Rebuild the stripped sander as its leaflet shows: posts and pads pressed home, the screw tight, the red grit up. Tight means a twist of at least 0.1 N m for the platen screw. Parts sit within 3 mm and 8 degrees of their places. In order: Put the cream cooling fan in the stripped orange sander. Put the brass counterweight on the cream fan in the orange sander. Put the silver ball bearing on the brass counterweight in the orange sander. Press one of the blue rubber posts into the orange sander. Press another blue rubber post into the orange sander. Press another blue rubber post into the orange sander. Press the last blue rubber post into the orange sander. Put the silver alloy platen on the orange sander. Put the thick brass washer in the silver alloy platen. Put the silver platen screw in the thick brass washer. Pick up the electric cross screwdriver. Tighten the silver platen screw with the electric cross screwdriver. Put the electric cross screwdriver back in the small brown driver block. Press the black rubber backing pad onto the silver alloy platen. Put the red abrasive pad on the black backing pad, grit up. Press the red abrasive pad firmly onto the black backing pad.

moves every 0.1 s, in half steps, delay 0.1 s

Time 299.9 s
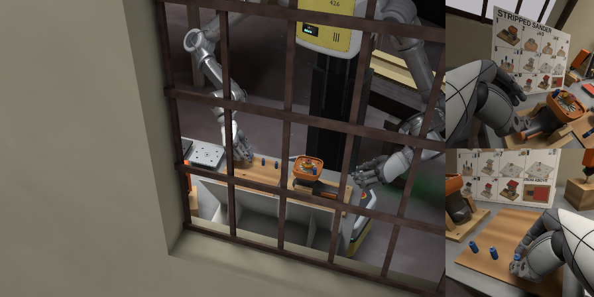C543 R507834606559579482472500404003t516536634i517564636m507547580r489543571e460785724 L593804553429557541550500586026t515471634i524428636m506428635r489427631e678804630

Rt500501500i500498499
Rt500505499i500494498m500500498r500500499
Rt501509497i502490496m500500496r500500497
Rt501511496i502490496
Rt501512496i502489496m500500497r500500497
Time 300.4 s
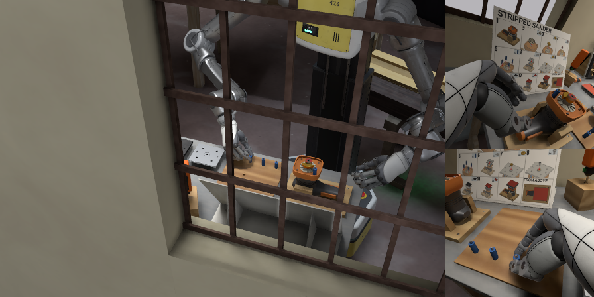C543 R507834606559579482472500404001t516537634i517561635m507547578r489543570e460785724 L593804553429557541550500586026t515471634i524428636m506428635r489427631e678804630

Rt501511497m500500497r500500497
Rt501511497m500500497r500500497
Rt501511497m500500497r500500497
R501494502t501511497m500500497r500501497
R501480502
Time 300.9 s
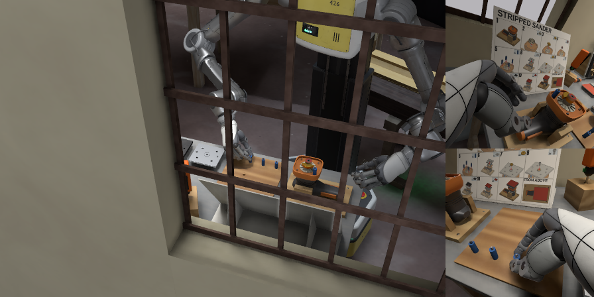C543 R507834606559579482472500404000t516538634i518561635m507547574r489543565e460785724 L593804553429557541550500586026t515471634i524428636m506428635r489427631e678804630

R499460502500498500500t501511497m500500497r500501498
R499434502e469460491
R500410500500498500500t501511497m500500497r500501498
R502394501500496500500
R507388498t501511497m500501498r500501499
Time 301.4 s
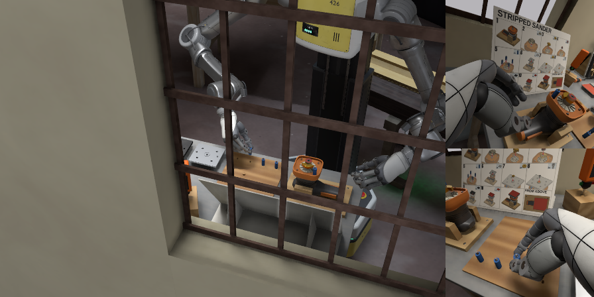C543 R507822606559579483472500404000t516538634i518561635m507547570r489545562e456778723 L593804553429557541550500586026t515471634i524428636m506428635r489427631e678804630

R522388488500496500500
R541398475500496500500
R565422459500496500500
R583450448500496500500
R595474441e533526393
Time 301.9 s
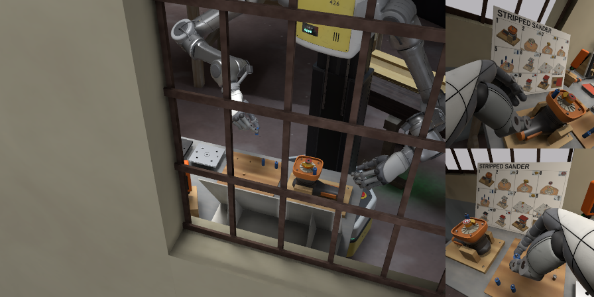C543 R515796601559579484475500403001t516538634i518561635m507548568r489546561e450770712 L593804553429557541550500586026t515471634i524428636m506428635r489427631e678804630

R599490438500498500500e546530393
R599498438500498500500
R600500439
R598500440498498499500
R598500440
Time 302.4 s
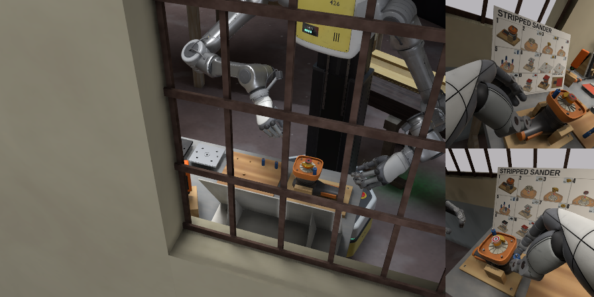C543 R540793585560579487477500403001t516538634i518561635m507548568r489546561e463777685 L593804553429557541550500586026t515471634i524428636m506428635r489427631e678804630

R595504441e570514415
R587512447500500500500e569510427
R557530465
R525540487498500499500
R504532501
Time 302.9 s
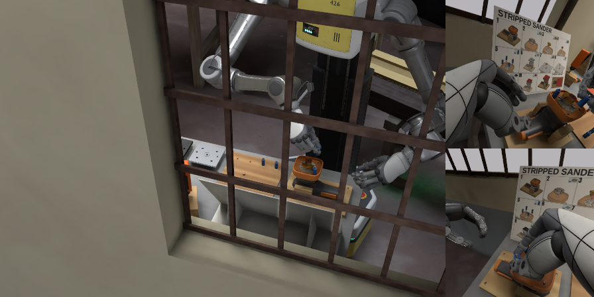C543 R563796571560579488479501402001t516538634i518561635m507548568r489546561e480781667 L594804552429557541550500586026t515471634i524428636m506428635r489427631e678804630

hold
hold
hold
Rt501507498i501493498r499501499
Rt501504499i500496499m500500501r500500501
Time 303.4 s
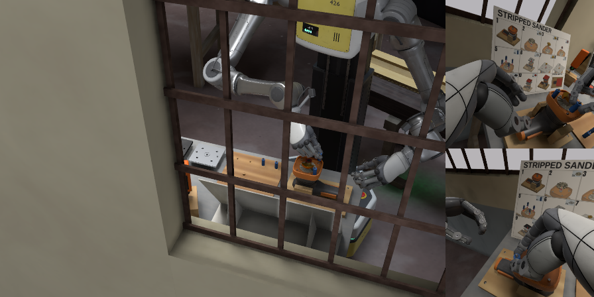C543 R564800571560579487479500402001t516538634i518561635m507548568r489546561e482784668 L593804553429557541550500586026t515471634i524428636m506428635r489427631e678804630

R497498503m500500502r500500502
Rm500499503r500499503
R497498503m500499503
hold
hold
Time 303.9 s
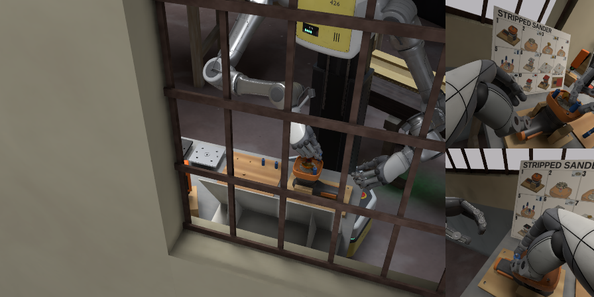C543 R563801571560579487479500402001t516538634i517562636m507548570r489546563e482784668 L594804553429557541550500586026t515471634i524428636m506428635r489427631e678804630

hold
R499506502
R499514502
R501516504
R501514504
R501512502
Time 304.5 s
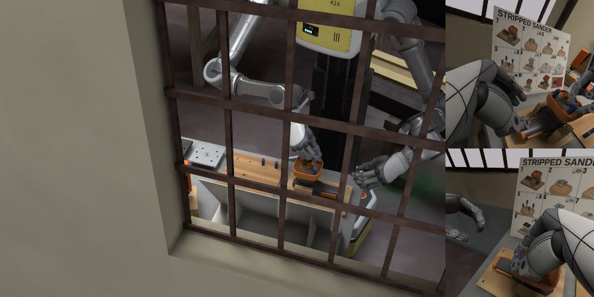C543 R563803571560579487479500402001t516538634i517562636m507547571r489545563e482785669 L594804553429557541550500586026t515471634i524428636m506428635r489427631e678804630

R499512502
hold
Rt501506498i501494498
R499498502t501507498i501492498
R499494504t501508497i502491497m500501498r500501499
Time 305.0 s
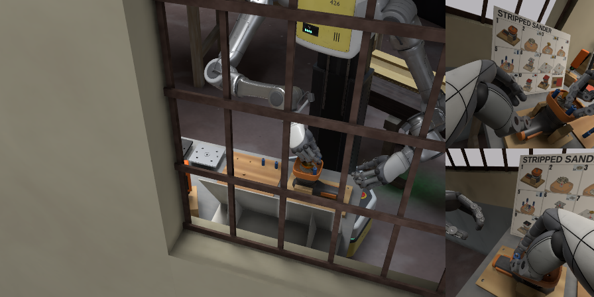C543 R563805571560579487479500402000t516538634i517562636m507547571r489545563e483786670 L594804553429557541550500586026t515471634i524428636m506428635r489427631e678804630

R499492504t501509497i502490497r500501498
Rt501509497m500501497
Rt501510497i501489496r500500498
Rt501511497
Rt501508498i501492497
Rt500503499i501497499r500500501
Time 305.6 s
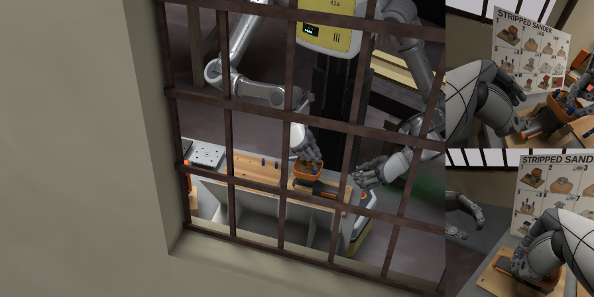C543 R563804571560579487479500402001t516538634i517561636m507549568r489546560e483786670 L594804553429557541550500586026t515471634i524428636m506428635r489427631e678804630

Rt500499500i501500500m500500501
Ri501501500
Rt500499500i500501500
Rt500499500
Rt499497500i499503500
Rt499495500i499508499m500500502r500499503
Ri499506499m500501504r500499505
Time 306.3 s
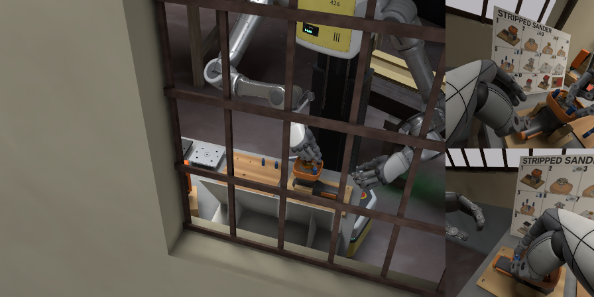C543 R563804571560579487479500402005t516535634i518564636m507549569r489546561e483786670 L594804553429557541550500586026t515471634i524428636m506428635r489427631e678804630

Rt500498500i499504500m500499507r500498507
R499494502m499500505
R497472503r500499504
R489452509498500499500i500499500m500500502
R460456529m500500502r500500502e454476519
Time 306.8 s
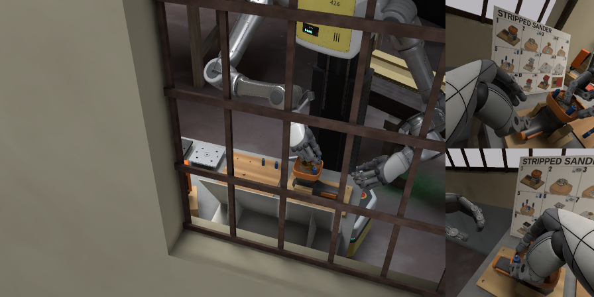C543 R563803571560579487479500402012t515532634i516571636m507548576r489544569e482785669 L594804553429557541550500586026t515471634i524428636m506428635r489427631e678804630

R426476550499498496500m500500502e431480554
R406490561500498494500m500500502e423482581
R401498564498498493500e428482591
R401500564m500499501e429474593
R403500564500500494500m500499501e433468595
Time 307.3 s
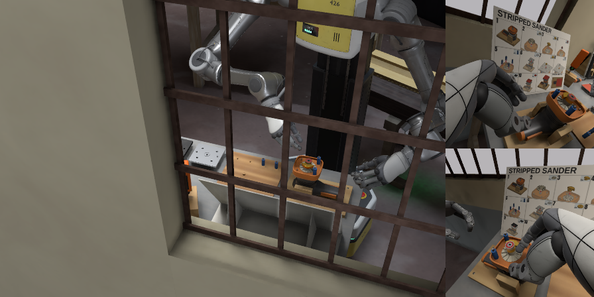C543 R545796582563576486479499402011t515532634i517570636m507548579r489544571e467780683 L593804553429557541550500586026t515471634i524428636m506428635r489427631e678804630

R403502562500498494500
R403508562500498494500
R406524559499498491500
R414546555499498489500
R432570544498498487500
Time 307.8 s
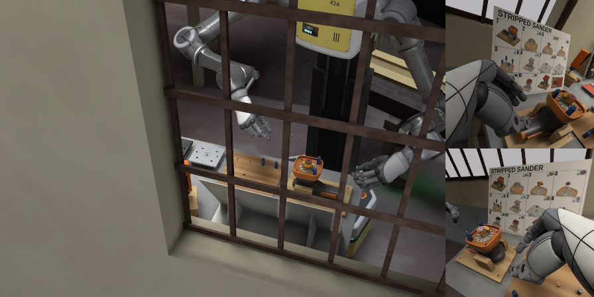C543 R521798597567573486480499402011t515532634i517570636m507547580r489544571e452772708 L594804553429557541550500586026t515471634i524428636m506428635r489427631e678804630

R451590531498498487500
R471604518498498487500
R487604509497500489500e506508495
R496586505499500491500e505508483
R499562504500500494500
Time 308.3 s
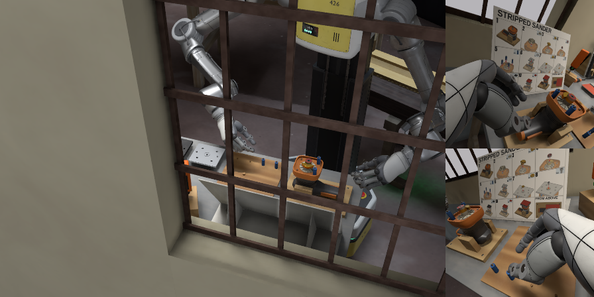C543 R509821603575564486482500402011t515532634i517570636m507547580r489544571e450770718 L593804553429557541550500586026t515471634i524428636m506428635r489427631e678804630

R499532502
hold
hold
hold
hold
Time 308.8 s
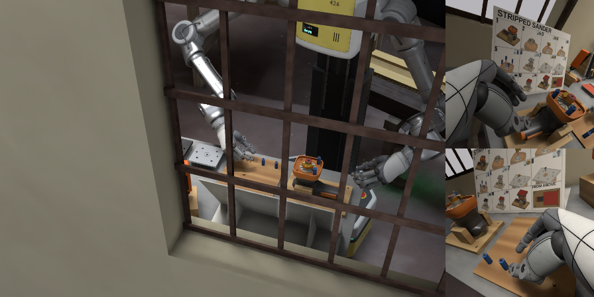C543 R509829604577562486482500402011t515532634i517570636m507547580r489544571e451771716 L593804553429557541550500586026t515471634i524428636m506428635r489427631e678804630

R502498501
R506498502
R506498502
hold
hold
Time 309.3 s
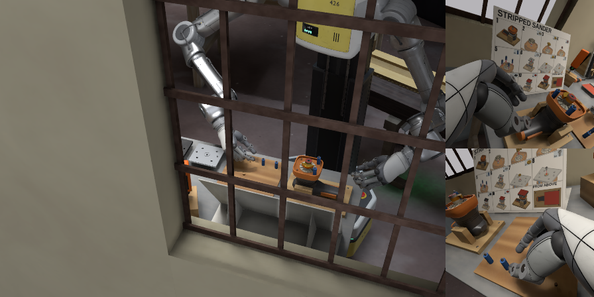C543 R510829604577562486482500402011t515532634i517570636m507547580r489544571e451772716 L593804553429557541550500586026t515471634i524428636m506428635r489427631e678804630

hold
R520512496
R540522491498500499500
R549526492
R537518495
R520510498500500500500
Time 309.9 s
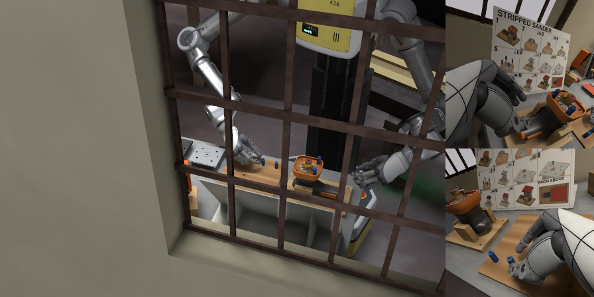C543 R516833602578561486482500402011t515532634i517570636m507547580r489544571e456779716 L593804553429557541550500586026t515471634i524428636m506428635r489427631e678804630

hold
R501500502
Rt500501500i500498500
Rt500504500i500494500
hold
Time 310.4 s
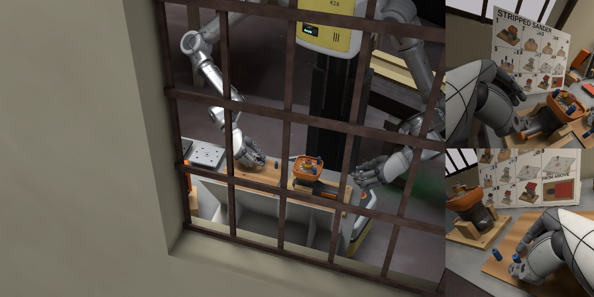C543 R518835602578562486482500402010t515532634i517569636m507547580r489544571e458782715 L593804553429557541550500586026t515471634i524428636m506428635r489427631e678804630

Rt501504500i501494500
Rt501504500i501494500
Ri501494500
Rt500500499i500497499
Rt500505498i501494497m500500499r500500499
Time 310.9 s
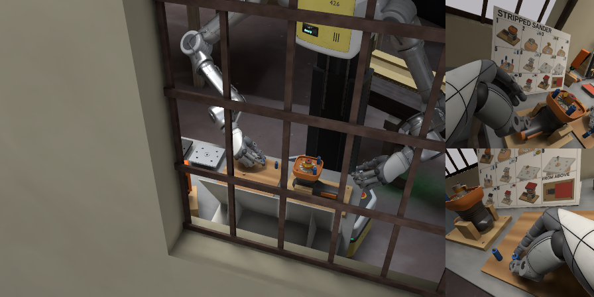C543 R518835602578561486482500402002t516536634i517562636m507547580r489544571e458782715 L593804553429557541550500586026t515471634i524428636m506428635r489427631e678804630

Rt501510497i502491496m500500497r500500497
Rt501512497i502490496m500500496
Rt501511497r500500497
R501494502t501510497m500500497r500500497
R501480502t501510497m500500497r500500497
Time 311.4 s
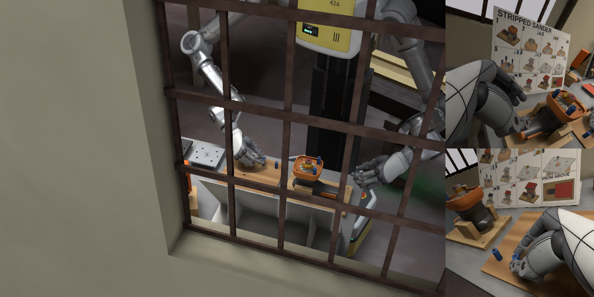C543 R518835602578562486482500402000t516537634i518560635m507547576r489544568e458782715 L593804553429557541550500586026t515471634i524428636m506428635r489427631e678804630

R499462502t501510497m500500497r500501497
R499438502500496500500t501510497m500500497r500501497
R500414500500494500500
R502398499500492500500t501510497m500500497r500501497
R507390492500490500500
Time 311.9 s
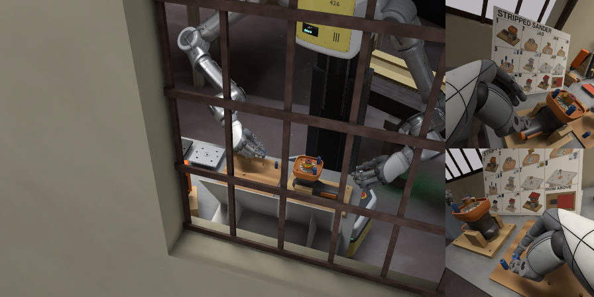C543 R518825602578562487483500401000t516537634i518560635m507547572r489545564e455777716 L593804553429557541550500586026t515471634i524428636m506428635r489427631e678804630

R519396472501490498500t501510497m500500497r500501498
R532412449501490498500
R550438427500490500500t501510497m500501498r500501499
R558462413500490500500
R562482408498492499500e533496387
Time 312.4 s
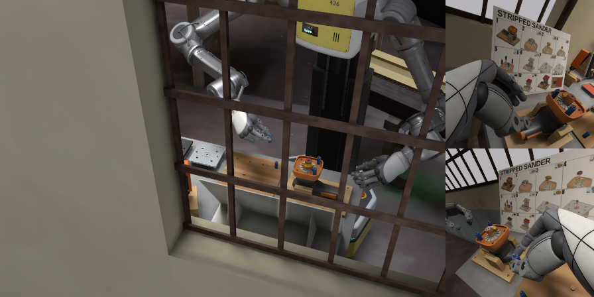C543 R523801594579561493491500400001t516537634i518560635m507547568r489546561e450767702 L593804553429557541550500586026t515471634i524428636m506428635r489427631e678804630

R562494408498494499500
R559500409499496502500
R557504415499496502500
R543510436498496501500
R527520460
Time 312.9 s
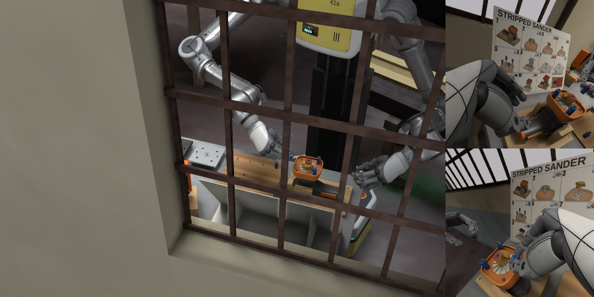C543 R539798571579561499498501400001t516537634i518560635m507548568r489547560e461766674 L593804553429557541550500586026t515471634i524428636m506428635r489427631e678804630

R510516482
hold
hold
hold
hold
